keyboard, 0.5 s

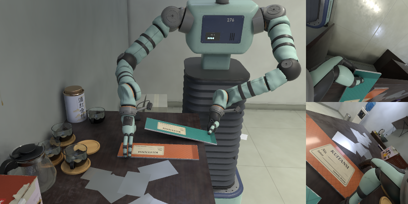R -83 539 847, 0 100 -1, -7 -1 -100, 81, tips 13 -17 100, 18 96 100, 3 96 101. L 227 555 967, -42 -2 -91, 23 -97 -8, 0, tips 12 -32 104, 18 -44 105, 4 -46 105. Camera 551, 0 39 92, 100 0 0

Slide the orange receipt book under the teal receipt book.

R> f3 thumb 0 6 3 index 0 -5 3 middle 0 -4 3 L> a1 f3 w1 j3 x1
